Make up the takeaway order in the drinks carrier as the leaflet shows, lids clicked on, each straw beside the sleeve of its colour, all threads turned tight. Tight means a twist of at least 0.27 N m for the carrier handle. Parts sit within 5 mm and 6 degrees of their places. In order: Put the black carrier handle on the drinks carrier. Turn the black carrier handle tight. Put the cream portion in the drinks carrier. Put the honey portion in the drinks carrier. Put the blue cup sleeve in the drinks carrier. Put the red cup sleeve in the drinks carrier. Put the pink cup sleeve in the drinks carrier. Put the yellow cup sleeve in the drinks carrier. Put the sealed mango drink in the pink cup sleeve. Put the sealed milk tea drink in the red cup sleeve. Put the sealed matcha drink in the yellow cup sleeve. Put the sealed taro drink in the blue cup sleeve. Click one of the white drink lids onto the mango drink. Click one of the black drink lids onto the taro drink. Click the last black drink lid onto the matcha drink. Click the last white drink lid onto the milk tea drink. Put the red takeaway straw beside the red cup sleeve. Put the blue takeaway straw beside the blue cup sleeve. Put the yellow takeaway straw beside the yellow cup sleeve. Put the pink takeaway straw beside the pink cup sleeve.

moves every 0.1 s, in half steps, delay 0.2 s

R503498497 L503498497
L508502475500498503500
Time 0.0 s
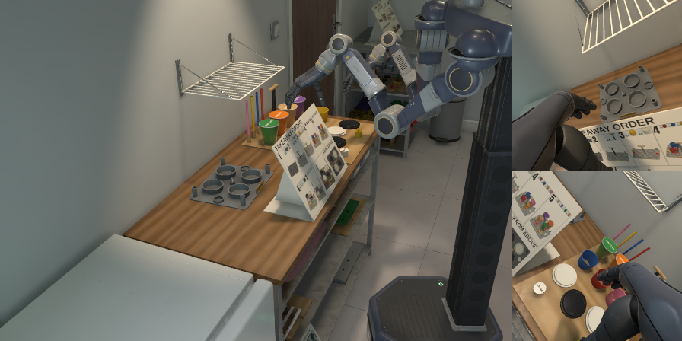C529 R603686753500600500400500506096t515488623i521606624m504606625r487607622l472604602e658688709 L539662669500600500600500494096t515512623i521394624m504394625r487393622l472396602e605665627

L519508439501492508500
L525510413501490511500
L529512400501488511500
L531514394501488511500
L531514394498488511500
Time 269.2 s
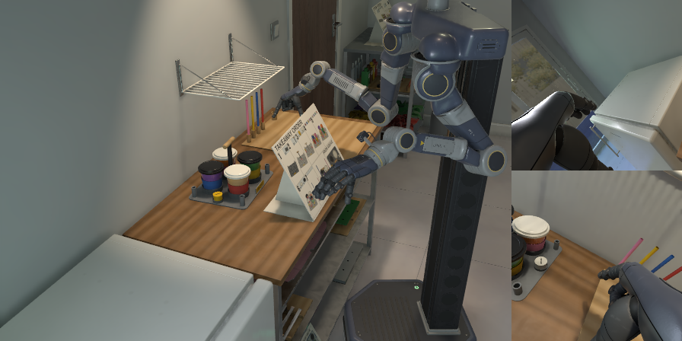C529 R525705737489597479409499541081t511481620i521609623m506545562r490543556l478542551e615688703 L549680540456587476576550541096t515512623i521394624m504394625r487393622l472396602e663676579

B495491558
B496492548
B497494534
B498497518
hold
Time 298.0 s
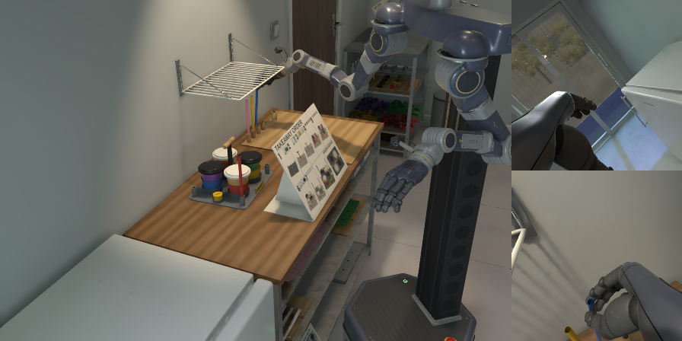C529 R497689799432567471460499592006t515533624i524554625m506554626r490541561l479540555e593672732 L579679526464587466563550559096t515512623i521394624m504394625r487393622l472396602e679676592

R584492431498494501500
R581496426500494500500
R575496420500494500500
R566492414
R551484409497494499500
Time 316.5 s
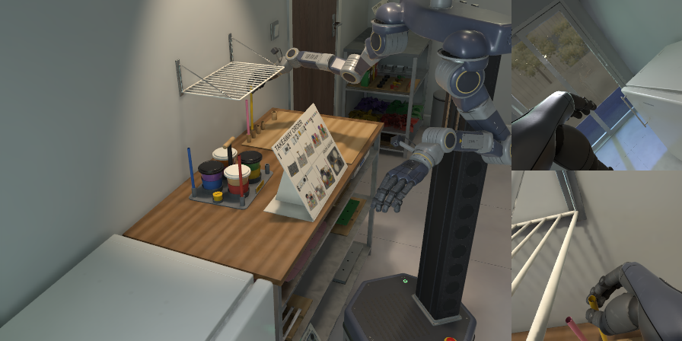C529 R489691789446567449431500573005t515538625i524556625m507560625r490541561l479540555e595658746 L579679526464587466563550559096t515512623i521394624m504394625r487393622l472396602e679676592

hold
hold
R506476491500494500500t501505498
R513460480500486500500
R530486462500478500500
R546522441500472500500
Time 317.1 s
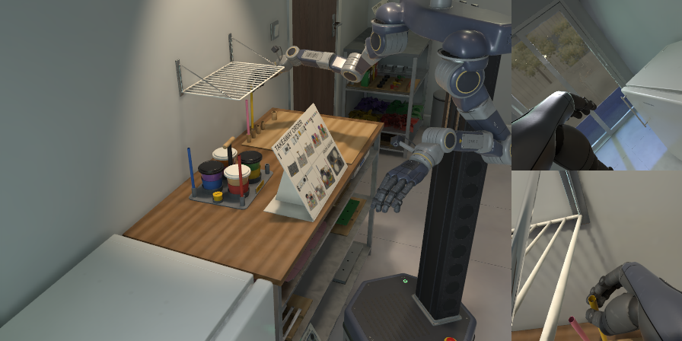C529 R490688788448567447429500570005t515537624i524556625m507559625r490541561l479540555e596657747 L579679526464587466563550559096t515512623i521394624m504394625r487393622l472396602e679676592

R556530432500468500500e538530486
R559518428500466500500e539524487
R553510422498466501500e534526483
R542508412498468501500e528526480
R527512408500472500500
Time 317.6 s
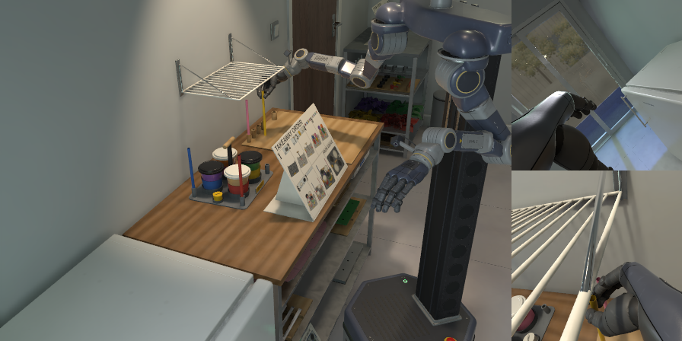C529 R504692770465567435412500548005t516537624i524556625m507559625r490541561l479540555e605663744 L579679526464587466563550559096t515512623i521394624m504394625r487393622l472396602e679676592

R516518405500474500500
R511522404499476498500
R505520402499478498500e507524474
R498514402498482501500e506522475
R495506402498484501500e503520475
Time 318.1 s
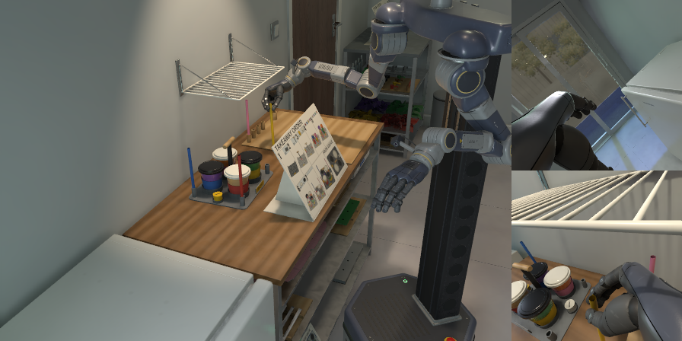C529 R510697744482567428403500525005t516537624i524556625m507559625r490541561l479540555e610671737 L579680526464587466563550559096t515512623i521394624m504394625r487393622l472396602e679676592

R491490402500488500500
R486474405500492500500
R483460412
R481454420
R481466436500498500500e488498503
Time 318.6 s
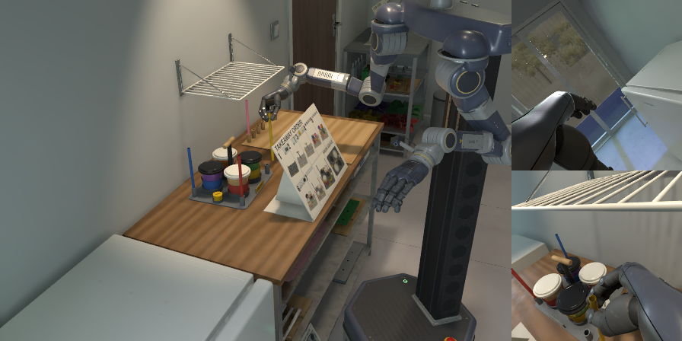C529 R507695718491567426401500513005t516537624i524556625m507559625r490541561l479540555e611677730 L579679526464587466563550559096t515512623i521394624m504394625r487393622l472396602e679676592

R485484453e487496506
R491494475498498501500
hold
hold
R503498501
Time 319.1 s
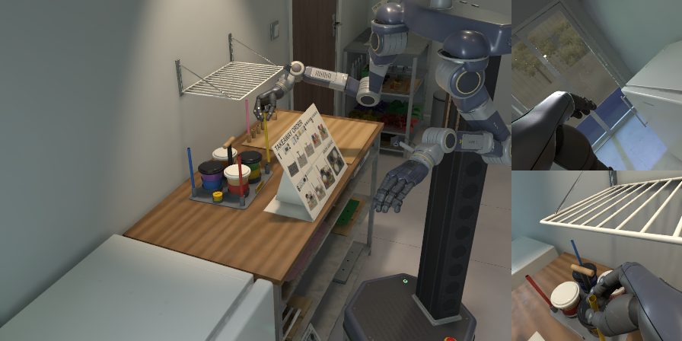C529 R503689705492567426401500512005t516537624i524556625m507559625r490541561l479540555e608677730 L579680526464587466563550559096t515512623i521394624m504394625r487393622l472396602e679676592

hold
hold
hold
R501498502
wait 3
R506498494510500505500
R508498490517500508500
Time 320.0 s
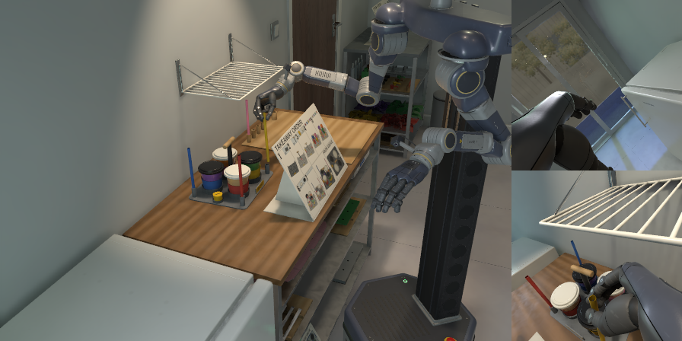C529 R503689705492566426401500512005t516537624i524556625m507559625r490541561l479540555e607677730 L579680526464587466563550559096t515512623i521394624m504394625r487393622l472396602e679676592

R506508491511500507500
R504518495
R502514499
hold
hold
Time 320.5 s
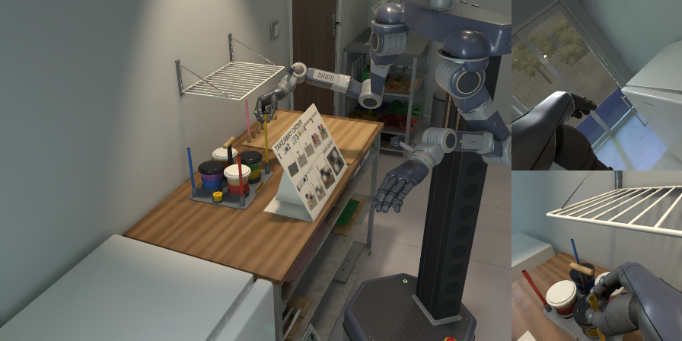C529 R504691704488572431401495511005t516537624i524556625m507559625r490541561l479540555e609679727 L579680526464587466563550559096t515512623i521394624m504394625r487393622l472396602e679676592

hold
R503502498
R503506498
R502512499
R502518499
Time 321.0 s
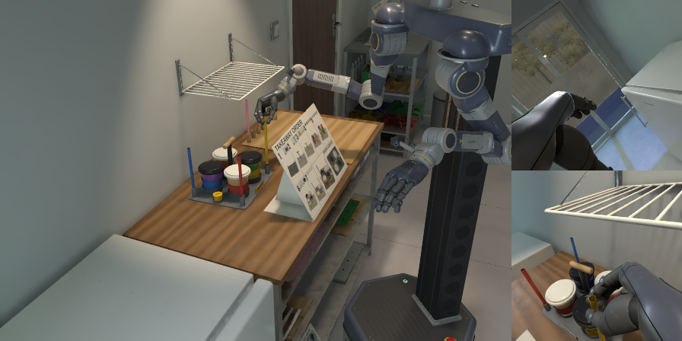C529 R504692704488572431401495511005t516537624i524556625m507559625r490541561l479540555e610679727 L579680526464587466563550559096t515512623i521394624m504394625r487393622l472396602e679676592

R503514498
hold
hold
hold
R502516499
R500534500
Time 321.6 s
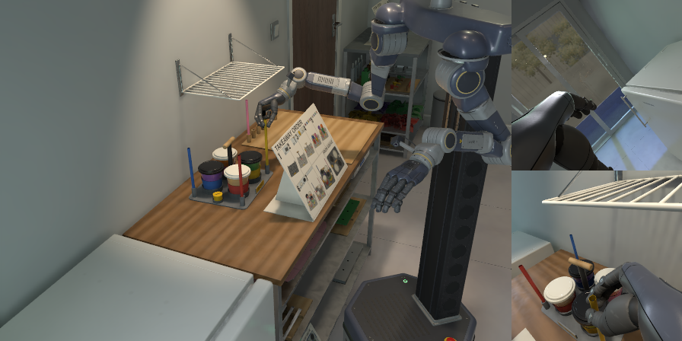C529 R504696704488572431401495511005t516537624i524556625m507559625r490541561l479540555e610680725 L579680526464587466563550559096t515512623i521394624m504394625r487393622l472396602e679676592

R502536499
R503530501e504502495
R503518501
hold
hold
